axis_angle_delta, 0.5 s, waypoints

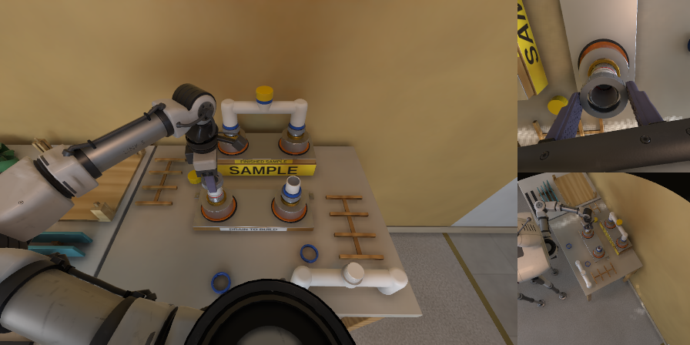R 613 177 962, 0 0 -100, -97 -25 0, 57. Base. Camera 248 9 1420, 66 8 -75, 11 -99 0

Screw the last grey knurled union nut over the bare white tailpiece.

position: 0.0 0.0 -0.4; rotation: 0.37 -0.10 -0.93 0.1; gripper: 5.4
base: 0.0 0.0 0.0
